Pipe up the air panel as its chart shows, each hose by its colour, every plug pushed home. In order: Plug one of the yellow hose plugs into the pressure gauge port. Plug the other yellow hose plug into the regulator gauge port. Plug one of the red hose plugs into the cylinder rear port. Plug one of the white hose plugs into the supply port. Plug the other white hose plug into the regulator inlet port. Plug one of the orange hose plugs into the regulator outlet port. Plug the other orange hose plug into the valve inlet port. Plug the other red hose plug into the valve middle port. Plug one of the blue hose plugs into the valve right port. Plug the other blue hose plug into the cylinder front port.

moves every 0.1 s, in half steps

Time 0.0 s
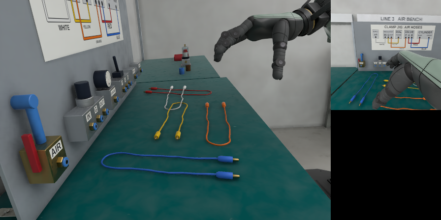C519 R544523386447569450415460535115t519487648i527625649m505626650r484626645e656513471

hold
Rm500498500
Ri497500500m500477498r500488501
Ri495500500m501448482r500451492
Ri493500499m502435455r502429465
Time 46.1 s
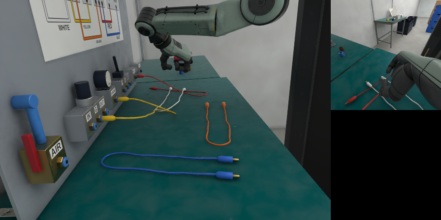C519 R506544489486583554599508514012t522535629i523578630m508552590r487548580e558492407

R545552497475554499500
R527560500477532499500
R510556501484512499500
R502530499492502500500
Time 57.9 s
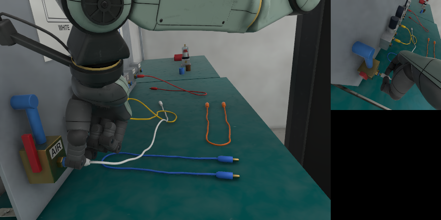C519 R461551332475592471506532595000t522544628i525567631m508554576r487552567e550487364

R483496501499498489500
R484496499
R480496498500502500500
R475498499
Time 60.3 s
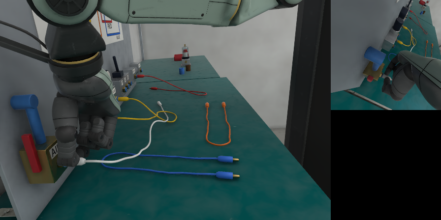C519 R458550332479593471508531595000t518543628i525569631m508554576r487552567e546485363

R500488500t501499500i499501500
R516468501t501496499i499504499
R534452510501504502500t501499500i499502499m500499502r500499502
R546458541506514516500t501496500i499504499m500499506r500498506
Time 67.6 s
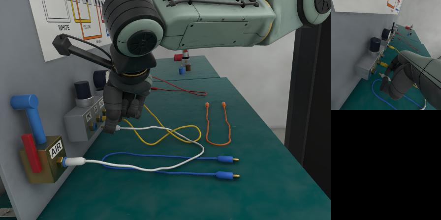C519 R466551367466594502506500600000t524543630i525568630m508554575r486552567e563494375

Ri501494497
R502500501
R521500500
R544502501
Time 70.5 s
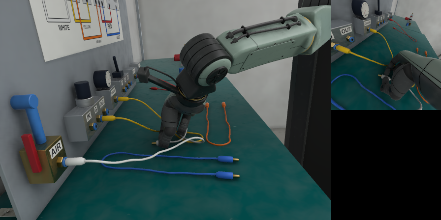C519 R491569381464593496506507600000t522543630i526567631m508554576r486552568e590498389

Rt500499498i499503498m500498509r500499506
Rt500492501i498510500m500500509r500497510
R500504500t500490502i497511501m500499509r500497508
Rt500491500i498510501m500500506r500499506
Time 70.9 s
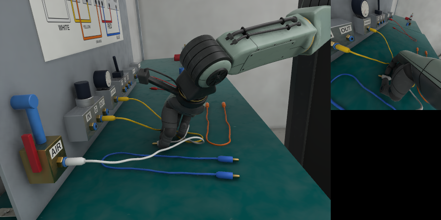C519 R491570381464593496506507600008t522537630i524575630m508553586r486548577e589498389

Rt500497499i499504501r500500504
Ri500501500r500501502
hold
hold
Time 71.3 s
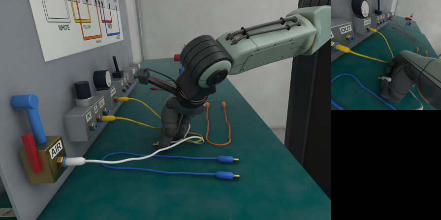C519 R491570381464593496506507600013t522534629i523579630m508553589r486549580e589498389

R500498500
R500494500
R502484501
R502468501i500499500
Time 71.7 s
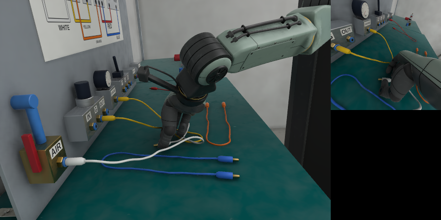C519 R491568381464593496506507600013t522534629i523579630m508553589r486549580e590498389

R510458501500502506500
R532460499501504523500
R548470500503502532500
R546490501501500517500
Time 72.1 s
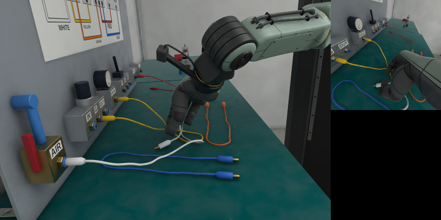C519 R497560381451587497506507600012t522534629i523578630m508553589r486549580e599498395

R531508501498500499500
R513510500
hold
hold
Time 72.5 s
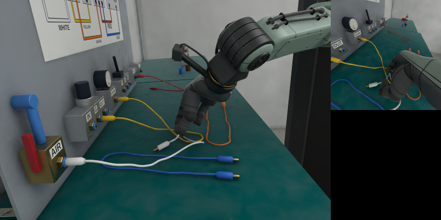C519 R501561381451587497506507600012t522534629i523578630m508553589r486549580e602497397

hold
hold
hold
hold
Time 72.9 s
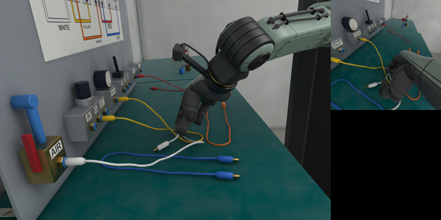C519 R501561381451587497506507600012t522534629i523578630m508553589r486549580e602497397

hold
hold
R497502497500498500500i500501500
R480512490502486494500t500499500i500502500
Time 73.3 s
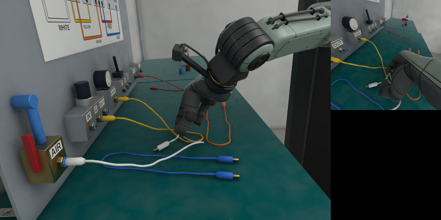C519 R501561381452587496506507600012t522534629i523578630m508553589r486549580e602497397

R462524480501472490500
R456534479501470490500
R462536482500474492500t500502500i500498500
R476530489499484496500t500502499i500498499r500500499
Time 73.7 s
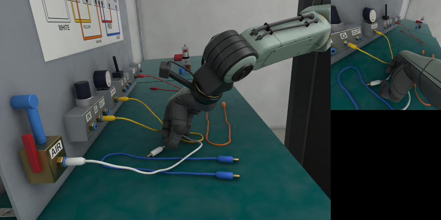C519 R492568376460591488486507599014t522534629i523580630m508553589r486549580e597498393

R491522495t501508497i501493497m500500498r500500497
R499512498500500500500t500501500i500498500m499500500r500499500
Rt500504498i500495499m500500499r500500499
Rt500509496i501491497m500500496r500500497
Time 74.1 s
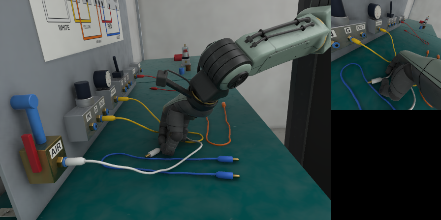C519 R491571376461591487484507598007t523538628i524575629m508553589r486548579e596498393

Rt501512495i502489496
Rt501512496i502489496m500500496r500500496
R500500500t501509497i501491497m500500496r500500497
Rt501510496i502491497m500500496r500500497
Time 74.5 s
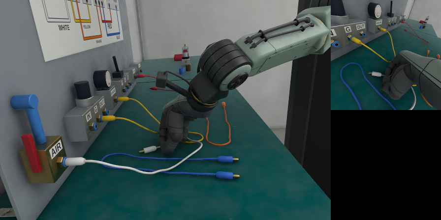C519 R491571375461591487484507598000t523547625i525566626m508553583r486549575e596498393

Rt501511495i502489496m500500496r500501497
Rt501512494i502488495m500500496r500501497
Rt501513494i501488495r500501497
Rt501514493i502487494m500500497r500501497
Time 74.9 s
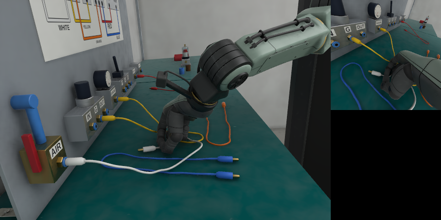C519 R491571375461591487484507598000t525548627i528564628m508553578r486550571e596498393

Rt500515492i500487493m500501497r500501497
Ri500486492m500501498
Rt501511494i502491495m500500501r500499500
Rt500499498i500502499m500499506r500498506
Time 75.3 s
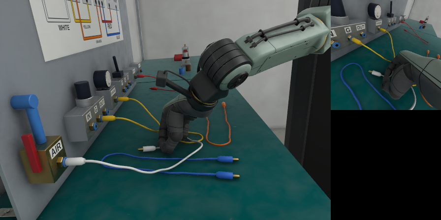C519 R491571375461591487484507598000t523548627i525564629m508554576r486551569e596498393

Rt499489502i498512501m500500509r500500508
Rt499487502i498514502m500501509r500500508
Rt499487503i497515503m500501507r500499507
Rt499491502i498512503m500500503r500498505
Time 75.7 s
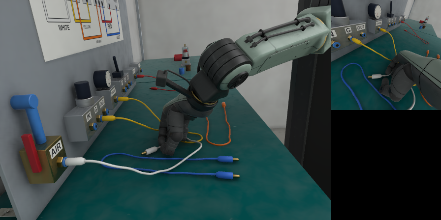C519 R491571375461591487484507598008t522537629i524574629m508554586r486549578e596498393

Rt499494500i498510502m500500502r500499502
R501504502t500496500m500499502
R511484503
R525460506t501506498i500497500m500499500r500500498
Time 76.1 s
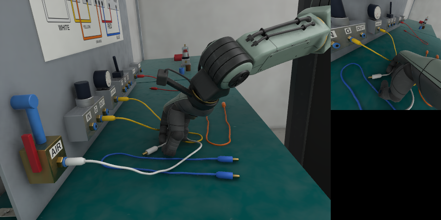C519 R492569375461591488484507598018t522531629i523583630m508553589r486548580e597498393

R538454507t501514495i502486495m500500496r500500496
R543464509t500500501i500499500m500500501r501500500
R529480507t500498502i500502502m500500502r500500502
R510494501i499505503m500500502
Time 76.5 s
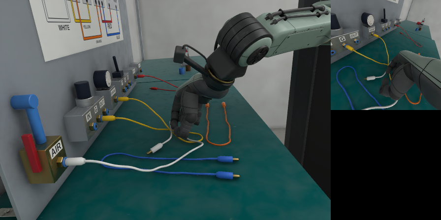C519 R500561377461591487484507598010t523536628i523578630m508552589r487548579e605497398

Rm500500501r500500501
hold
hold
R502500501
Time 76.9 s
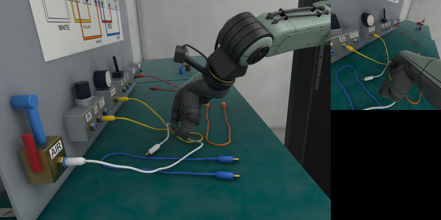C519 R500561377461591487484507598012t523535629i523579631m508552590r487548580e604497398

hold
Rt500499500
R477510493500488500500t500498500i500501500
R448522484500474500500
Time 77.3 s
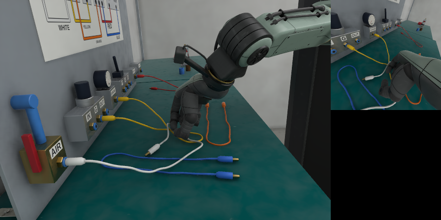C519 R498562376461591486480507598012t523534629i523579631m508552590r487548580e604497397

R439528482500472500500
R443532483500474500500t500501500i500499500
R460530486500482500500t500501499
R483526493501492502500t500506498i501494498m500500498r500500498
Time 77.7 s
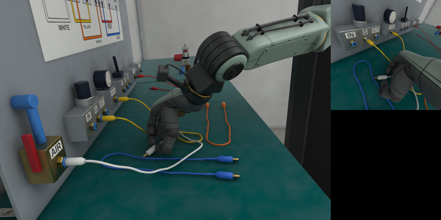C519 R486569372465591479462507592013t523534629i523579631m508552590r487548580e598498393

R496516499t500502500i500498500m499500500r499500500
Rt500504499i500496499m500500499r500500499
Rt501508497i501492497m500500497r500500497
R501506498t501512495i502488495m500500496
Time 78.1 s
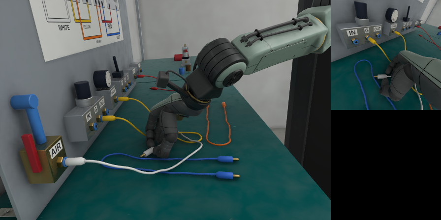C519 R486571372464591479461506592005t523539627i524574629m508552588r487548578e597498393

Rt501512495i502489495m500500496r500500496
R500500500t501510496i502491497m500500496r500500497
Rt501510496i502491497m500500496r500500497
Rt500507497i501493498m500500496r500500497
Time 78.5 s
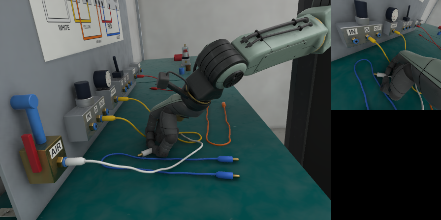C519 R486571372464591479461506592000t523544627i525569628m508552583r487548574e597498393

Rt501510496i501490497m500500496r500501497
Rt501512494i501488495m500500496r500501497
Rt501514493i502487494r500501497
Rt502516492i503485493m500501497r500501497
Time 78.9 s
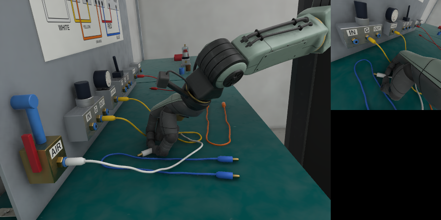C519 R486571372464591479461506592000t523544627i525568629m508552578r487550570e597498393

R500500500
Ri503485492r500501498
Rt502518490i503484491m500501499r500502499
hold
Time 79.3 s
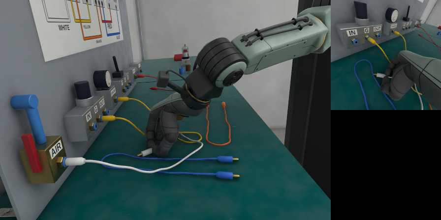C519 R486570372464591479461506592000t523544628i525568630m508554576r487551567e598498393

hold
Rt502516492i501486492m500500501r500500501
Rt502507496i500493496m500499506r500498505
Rt501497500i499503500m500498512r500496509
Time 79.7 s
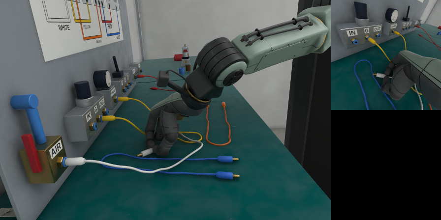C519 R486570372464591479461506592000t521545628i525568630m508554577r487551569e598498393

Rt501493501i499507501m500500509r500498508
Rt500492501i498508501m500500507r500499507
Rt500495501i498507501m500500504r500500505
Ri498506501m500500502
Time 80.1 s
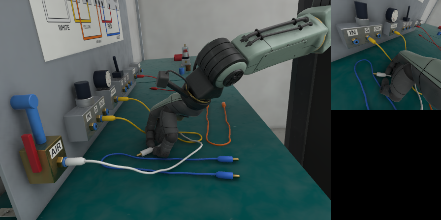C519 R486570372464591479461506592006t522538629i524573630m508553588r487549579e597498393

Rm500500502r500500501
R500504500
R500508500
R499510502t500505500i500498501
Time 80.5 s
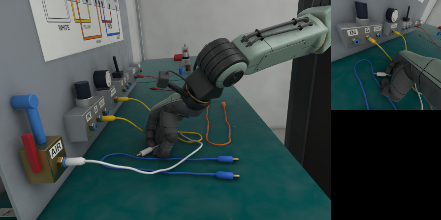C519 R486570372464591479461506592007t522538629i524575629m508553590r487549580e597498393

Ri500497501
R500508500499500498500
Ri500497501
Rt499502500i500497501
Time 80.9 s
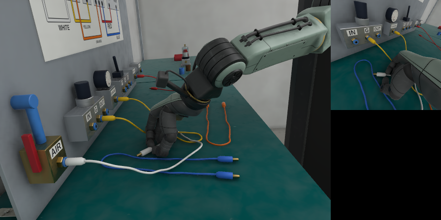C519 R486570372465591479461506592002t523542629i524573629m508553590r487549580e597498393

Ri500496501
Rt500503500
Rt500503500i500496501
Rt500503500i500496501
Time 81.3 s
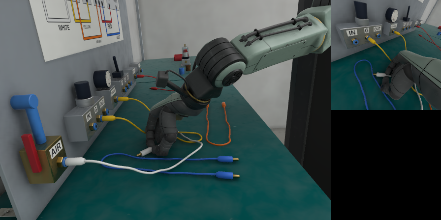C519 R486570372464591479461506592000t522545629i524571630m508553590r487549580e597498393

Rt500503500
Rt500504500i501495501
R501510496t500499500
Rt500500499i500499499
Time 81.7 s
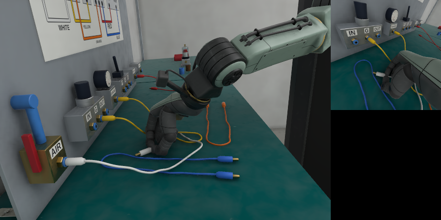C519 R486570372464591479461506592000t522547629i525568631m508553590r487549580e597498393

Rt501507496i501493496m500500498r500500498
Rt502514493i502488493m500499496r500500496
Rt502518490i503484491
Rm500500496r500500496
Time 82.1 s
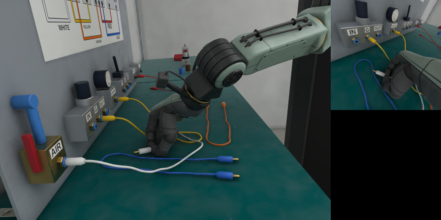C519 R486571372465591479461506592000t523549627i525565628m508552587r487549576e597498393

Ri502487493m500500496r500500497
Rm500500496r500500497
Rm500500496r500501497
Rm500500496r500501497
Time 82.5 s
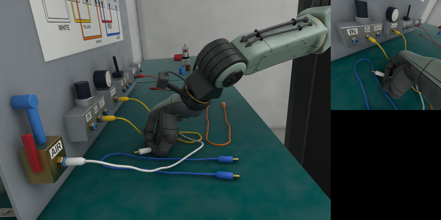C519 R486571372465591479461507592000t523549627i527564628m508552582r487549573e597498393

R500500500m500500496r500501497
Rm500500496r500501497
Rt502516491m500501497r500501497
Ri501487492r500501498
